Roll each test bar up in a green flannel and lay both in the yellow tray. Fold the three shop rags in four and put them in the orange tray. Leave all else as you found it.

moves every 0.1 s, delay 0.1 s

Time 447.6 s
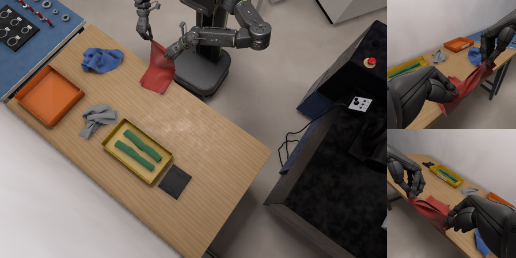C573 R446774457528595487458500409000t517538605i518548607m502539604r489538603l477540592e393730540 L471778439470588537578501562000t505460602i518463604m504448605r490452602l477458592e576727424

hold
hold
hold
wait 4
R497503495500497501500 L503505499499495499500
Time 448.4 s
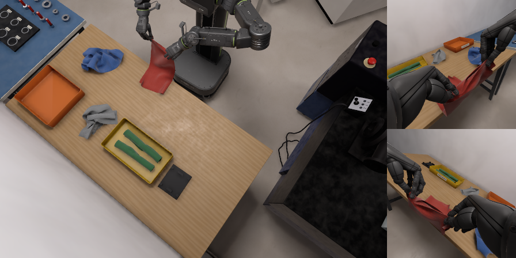C573 R447774457528595487458500409000t517539605i518548607m503538604r489538603l477540592e393730540 L471778439470588537578500562000t505460602i518463604m504448605r490452602l477458592e576727424

R494508489500494502500 L504509498498491498500
R493512484501491502500 L504513497498489497500
R492513482501491502500 L503513495498489497500
R491511479 L500511489498492498500
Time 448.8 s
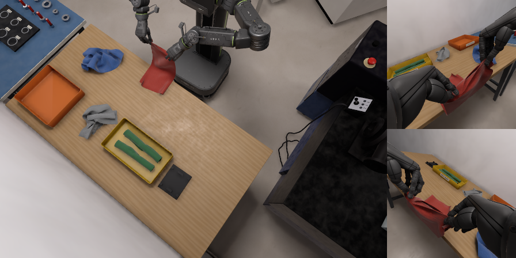C573 R445778452526596491466501406000t518539605i518548607m503538603r489538603l477540592e393732537 L472781437468589533571500570000t505460602i518463604m504448605r490452602l477458592e575728424

R490509477499497501500 L497509483
R490508475 L495507478e495501498
R489508474 L494507475e493498499
R489510474501501499500 L493508474501499499500e491500498
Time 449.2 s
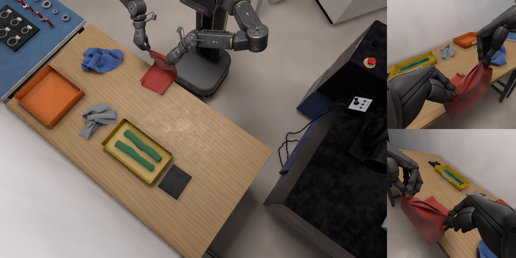C573 R442781444526596492469500405000t518539604i518548607m503537603r489538603l477540592e393733533 L470784432467589531569500573000t505460602i518463604m504448605r490452602l477458592e574729423

R489512474502501499500 L492511474502499498500
R488514474503501498500 L492513475503499498500
R488516473503501498500 L492514475503500498500
R489519475503501498500 L493517476503500498500
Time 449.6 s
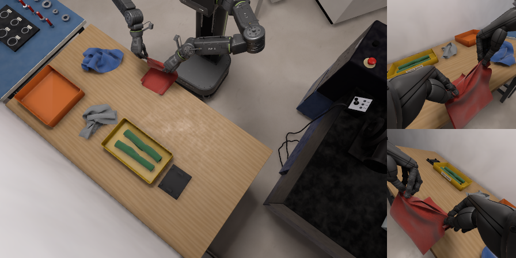C573 R438786434528596496469505405000t518539604i518548607m503537603r489538603l477540592e396736524 L467788422469589534569496573000t505460602i518463604m504448605r490452602l477458592e570730422

R489521476 L493520477502500498500
R489524477502501499500e508512479 L493522478502499498500
R489525478e508513480 L493523479502499498500
R490527480501501499500e508515481 L494525481
